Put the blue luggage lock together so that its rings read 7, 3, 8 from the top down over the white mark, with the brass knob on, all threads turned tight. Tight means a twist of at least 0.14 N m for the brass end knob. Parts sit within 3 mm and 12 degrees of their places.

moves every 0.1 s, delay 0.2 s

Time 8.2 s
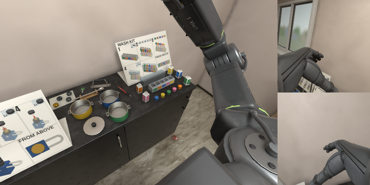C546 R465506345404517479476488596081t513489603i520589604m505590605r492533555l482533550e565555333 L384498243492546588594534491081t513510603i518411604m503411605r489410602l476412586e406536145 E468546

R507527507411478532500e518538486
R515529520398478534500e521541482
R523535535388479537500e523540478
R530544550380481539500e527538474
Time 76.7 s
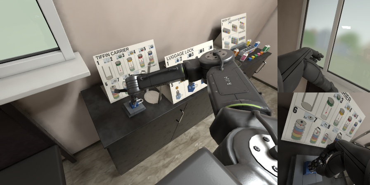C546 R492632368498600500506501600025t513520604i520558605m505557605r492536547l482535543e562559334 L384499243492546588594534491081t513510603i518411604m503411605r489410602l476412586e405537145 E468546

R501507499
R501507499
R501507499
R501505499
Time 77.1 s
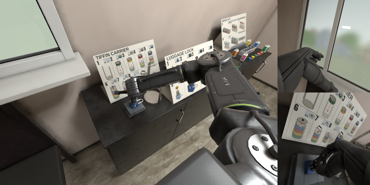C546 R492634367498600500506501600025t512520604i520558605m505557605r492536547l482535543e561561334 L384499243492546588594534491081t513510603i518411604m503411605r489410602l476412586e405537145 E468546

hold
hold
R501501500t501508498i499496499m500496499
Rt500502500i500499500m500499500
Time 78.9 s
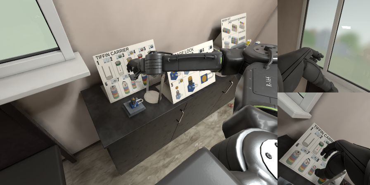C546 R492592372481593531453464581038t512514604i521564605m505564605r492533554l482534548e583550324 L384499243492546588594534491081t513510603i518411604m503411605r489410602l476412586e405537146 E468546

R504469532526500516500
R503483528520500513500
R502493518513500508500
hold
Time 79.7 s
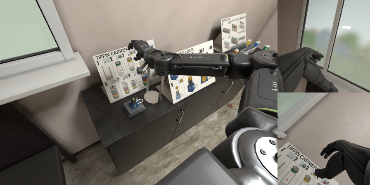C546 R492575386461567563465426557038t512514604i521564605m505564605r492534556l482533550e589553320 L384499243492546588594534491081t513510603i518411604m503411605r489410602l476412586e405537145 E468546

B500499500
B499496501
B499491503
B498485504
B498480505
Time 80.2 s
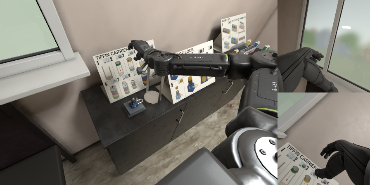C546 R492575387461567563465426557038t512514604i521564605m505564605r492534556l482533550e589553321 L384499243492546588594534491081t513510603i518411604m503411605r489410602l476412586e405537146 E468546

B497476506
B497471508
B496467509
B495462510
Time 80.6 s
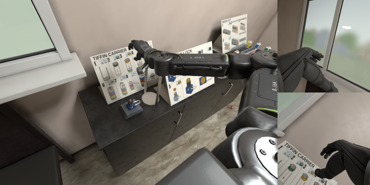C546 R493575387461567563465426557038t512514604i521564605m505564605r492534556l482533550e589553321 L384499243492546588594534491081t513510603i518411604m503411605r489410602l476412586e405537146 E468546

B495458511
B495454512
B494451513
B494447514
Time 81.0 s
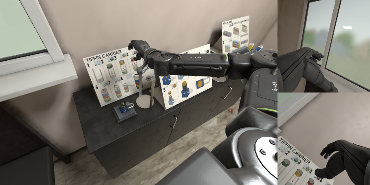C546 R493575387461567563465426557038t512514604i521564605m505564605r492534556l482533550e589553321 L384499243492546588594534491081t513510603i518411604m503411605r489410602l476412586e405537146 E468546

B494443515
B493440516
B493438516
B493436517
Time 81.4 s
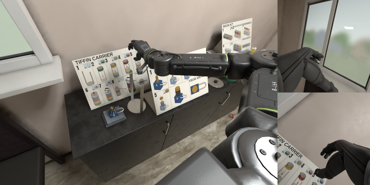C546 R492575387461567563465426557038t512514604i521564605m505564605r492534556l482533550e589553321 L384499243492546588594534491081t513510603i518411604m503411605r489410602l476412586e405537146 E468546

B493433518
B492431518
B492430518
B492429519
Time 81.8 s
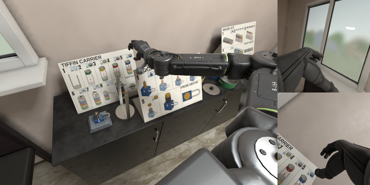C546 R492575387461567563465426557038t512514604i521564605m505564605r492534556l482533550e589553321 L384499243492546588594534491081t513510603i518411604m503411605r489410602l476412586e405537146 E468546

B492428519
B492428519
B492428519
B492427519
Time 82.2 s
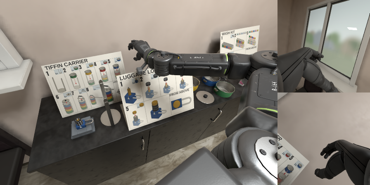C546 R492575387461567563465426557038t512514604i521564605m505564605r492534556l482533550e588553321 L384499243492546588594534491081t513510603i518411604m503411605r489410602l476412586e405537146 E468546

B492428519
B492429519
B492430519
B493432518
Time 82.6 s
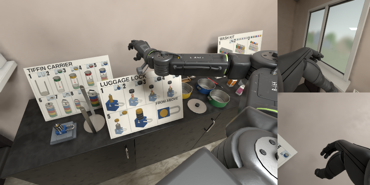C546 R492575387461567563465426557038t512514604i521564605m505564605r492534556l482533550e588553321 L384499243492546588594534491081t513510603i518411604m503411605r489410602l476412586e405537146 E468546

B493434517
B493436517
B493438517
B493442516
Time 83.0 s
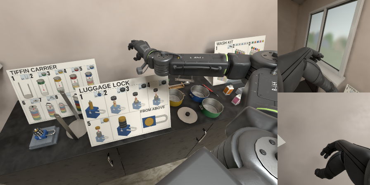C546 R492575387461567563465426557038t512514604i521564605m505564605r492534556l482533550e588553321 L384499243492546588594534491081t513510603i518411604m503411605r489410602l476412586e404537145 E468546

B494445514
B494448513
B494451513
B495455512
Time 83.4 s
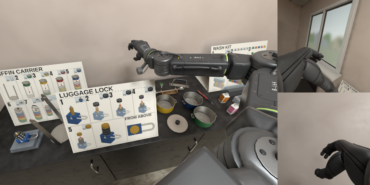C546 R492575387461567563465426557038t512514604i521564605m505564605r492534556l482533550e588553321 L384499243492546588594534491081t513510603i518411604m503411605r489410602l476412586e404537145 E468546

B495459511
B496464510
B496468509
B497473507
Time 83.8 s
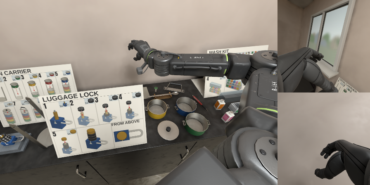C546 R492575387461567563465426557038t512514604i521564605m505564605r492534556l482533550e588553320 L384499243492546588594534491081t513510603i518411604m503411605r489410602l476412586e404537145 E468546

B497477506
R499499498 B498482505
B498487503
B499492502
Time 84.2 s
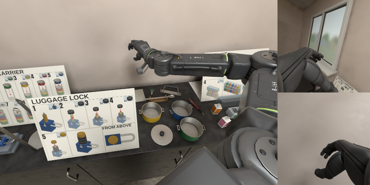C546 R492575387461567563465426557038t512514604i521564605m505564605r492534556l482533550e588553320 L384499243492546588594534491081t513510603i518411604m503411605r489410602l476412586e404537145 E468546

hold
hold
hold
hold
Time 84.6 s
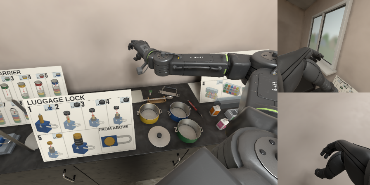C546 R492576387461567563465426557038t512514604i521564605m505564605r492534556l482533550e588553320 L384499243492546588594534491081t513510603i518411604m503411605r489410602l476412586e404537145 E468546

hold
hold
hold
hold
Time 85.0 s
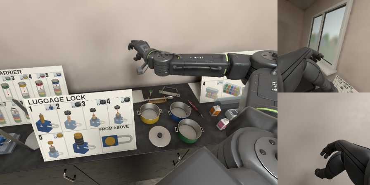C546 R492575387461567563465426557038t512514604i521564605m505564605r492534556l482533550e589553321 L384499243492546588594534491081t513510603i518411604m503411605r489410602l476412586e405537146 E468546

hold
R500507499496500497500
R500516500491500494500
R498530501483500490500
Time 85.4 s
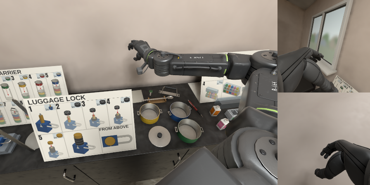C546 R492576387461567563465426557038t512514604i521564605m505564605r492534556l482533550e588553321 L384499243492546588594534491081t513510603i518411604m503411605r489410602l476412586e405537145 E468546

R496541503477500486500
R492550503473500484500
R490555503472500482500e469491519
R487557502471500482500e461491522
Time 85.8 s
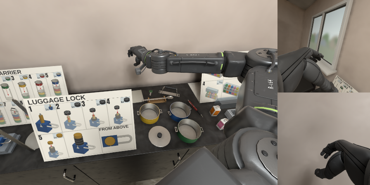C546 R491586387470582549457442570038t512514604i521564605m505564605r492534556l482533550e586552323 L384499243492546588594534491081t513510603i518411604m503411605r489410602l476412586e405537146 E468546

R486557502472499482500e456491522
R484558501473497483500e450495522
R484558500477494484500
R484558498483490488500
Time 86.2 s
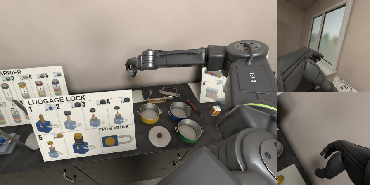C546 R488606387488597520449477583038t512514604i521564605m505564605r492534556l482533550e575550329 L384499243492546588594534491081t513510603i518411604m503411605r489410602l476412586e405538145 E468546

R484559495490486493500
R485558493496484497500
R486558490499483499500e474526505
R489553489500482500500e477522503
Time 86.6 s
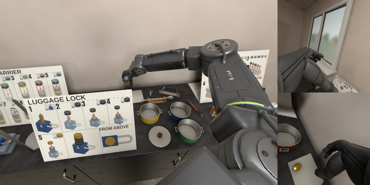C546 R483626386500600500437500578038t512514604i521564605m505564605r492534556l482533550e560552335 L384499243492546588594534491081t513510603i518411604m503411605r489410602l476412586e405537145 E468546

R490546488501483500500
R493535490501486501500
R496525492501491501500
R499514495
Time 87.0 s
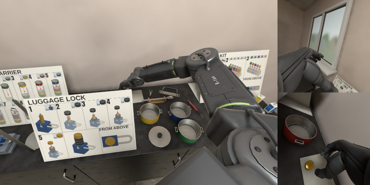C546 R479643383501600500423501564038t512514604i521564605m505564605r492534556l482533550e553560336 L384499243492546588594534491081t513510603i518411604m503411605r489410602l476412586e405538145 E468546

R500506497500498500500
hold
hold
hold
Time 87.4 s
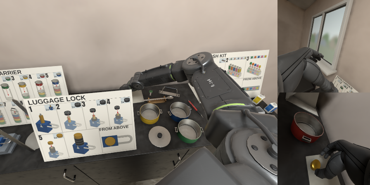C546 R478648382500600500420500560038t512514604i521564605m505564605r492534556l482533550e550563336 L384499243492546588594534491081t513510603i518411604m503411605r489410602l476412586e405538145 E468546

hold
R501505499
R501511499
R501516499
R501516500
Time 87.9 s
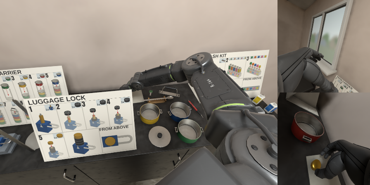C546 R478649382500600500420500559038t512514604i521564605m505564605r492534556l482533550e550564336 L384499243492546588594534491081t513510603i518411604m503411605r489410602l476412586e405538145 E468546

R501513500
R501508500t500503500i499497500m500498500
Rt500505500i499495500m500495500
hold
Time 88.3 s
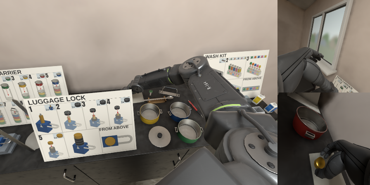C546 R478654382500600500420500559038t512514604i520564605m505564605r492534556l482533550e548567336 L384499243492546588594534491081t513510603i518411604m503411605r489410602l476412586e405538145 E468546

Rt500504500i500495500m500495500
Rt500504500i500496500m500495500
Rt500499500i500496500m500495500
Rt500501500i500499500m501500500
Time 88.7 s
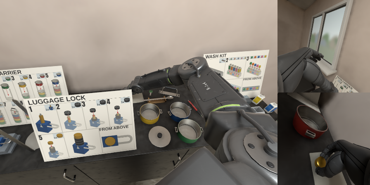C546 R478654382500600500420500559027t512519605i520558605m505558605r492534556l482533550e548567335 L384499243492546588594534491081t513510603i518411604m503411605r489410602l476412586e405538145 E468546

Rt501508498i500497499m500498499r500500499
Rt502516497i499495499m500496498r500500497l500500498
Rt502517495i499493498m500494497
Rt501515496i499492498m500493497r500500497l501500498
